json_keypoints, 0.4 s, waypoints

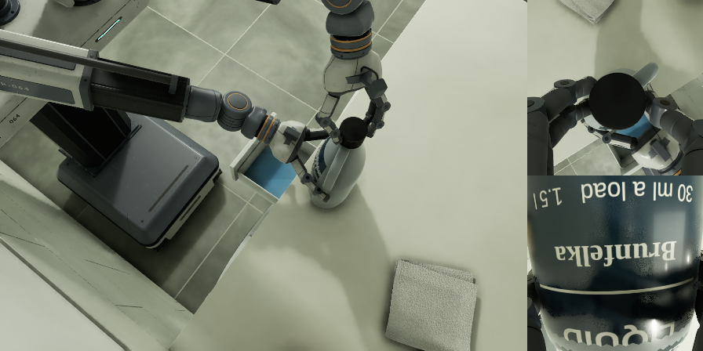R 752 159 1000, 96 17 -20, -18 98 -2, 126, tips 0 -72 146, 12 73 146, -12 73 146. L 754 164 1163, 42 -28 -87, -56 -83 0, 39, tips 0 31 145, 12 -24 146, -12 -26 146. Camera 806 -176 1777, -20 28 -94, 81 59 0
{"right": {"points": [636.6, 138.4, 1024.9, 765.3, 87.0, 1001.8, 739.3, 230.7, 999.2], "thumb": [0.0, -72.3, 146.4], "index": [11.5, 72.7, 145.9], "middle": [-11.5, 72.8, 145.8]}, "left": {"points": [703.9, 197.1, 1267.1, 737.3, 139.7, 1163.0, 770.0, 188.4, 1163.1], "thumb": [0.0, 31.0, 144.9], "index": [11.5, -23.9, 146.4], "middle": [-11.5, -25.6, 146.4]}}

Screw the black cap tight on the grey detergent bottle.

{"right": {"points": [637.4, 137.4, 1021.8, 764.8, 92.5, 997.6, 741.2, 223.3, 996.1], "thumb": [0.0, -40.3, 152.3], "index": [11.5, 45.5, 151.0], "middle": [-11.5, 45.9, 151.2]}, "left": {"points": [718.2, 213.9, 1266.5, 737.4, 152.9, 1162.6, 772.0, 180.1, 1162.4], "thumb": [0.0, 4.3, 135.1], "index": [11.5, -3.1, 139.4], "middle": [-11.5, -3.6, 139.4]}}
